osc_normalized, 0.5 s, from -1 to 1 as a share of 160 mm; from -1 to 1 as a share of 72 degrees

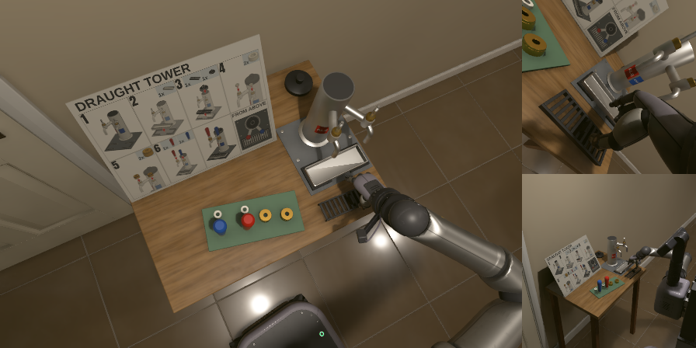R 425 -327 874, -1 -10 -99, 99 -17 0, 37, tips 13 11 104, 13 85 105, 5 37 62, -8 34 56. Base. Camera 404 31 1668, 23 -22 -95, -54 -84 7

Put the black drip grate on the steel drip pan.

[-0.005, 0.003, -0.002, 0.000, 0.000, 0.000, 0.48, 0.000, 0.043, -0.003, 0.000, -0.072, 0.010, 0.000, 0.000, -0.006, 0.000, 0.000, -0.012, 0.000, 0.000, 0.000]
